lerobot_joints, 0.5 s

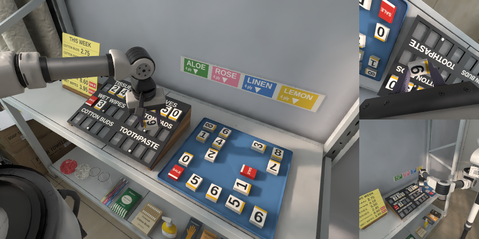R joints -81 100 92 117 87 79 103, 670 178 118, 13 3 -99, -66 75 -6, 45. Torso joints 576. Base. Camera 277 -149 567, 66 36 -66, 50 -87 2
{"j1.pos": -81.4, "j2.pos": 100.5, "j3.pos": 92.2, "j4.pos": 116.7, "j5.pos": 87.3, "j6.pos": 78.6, "j7.pos": 102.7, "grip.pos": 41, "t1.pos": 575.9, "forward.pos": 0.0, "left.pos": 0.0, "turn_left.pos": 0.0}

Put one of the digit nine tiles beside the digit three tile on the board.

{"j1.pos": -91.0, "j2.pos": 98.4, "j3.pos": 92.3, "j4.pos": 104.6, "j5.pos": 88.0, "j6.pos": 74.7, "j7.pos": 93.4, "grip.pos": 35, "t1.pos": 575.9, "forward.pos": 0.0, "left.pos": 0.1, "turn_left.pos": 0.0}
